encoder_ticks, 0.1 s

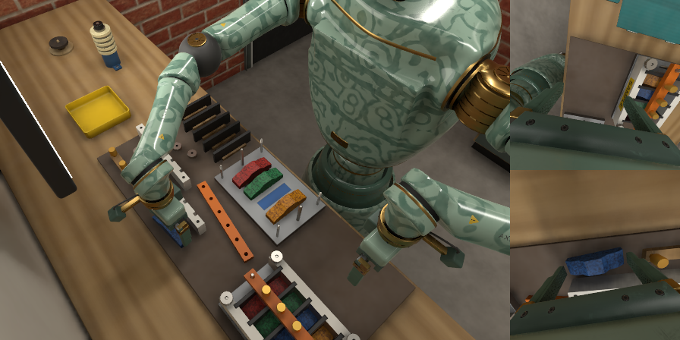R joints 96 6 -95 45 -120 98 4, 641 -83 844, 0 0 -100, 11 -99 0, 110. L joints 108 68 -91 128 133 -113 8, 403 282 956, 0 0 -100, 100 -1 0, 110. Torso joints 251. Base. Camera 738 325 1597, -37 -43 -82, -76 65 1
3135,2113,966,2565,682,3163,2092,110,3281,2817,1018,3506,3560,757,2135,110,251,0,0,2048

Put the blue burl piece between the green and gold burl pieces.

3117,2109,966,2555,680,3144,2097,110,3281,2817,1018,3507,3560,757,2135,110,251,0,0,2048
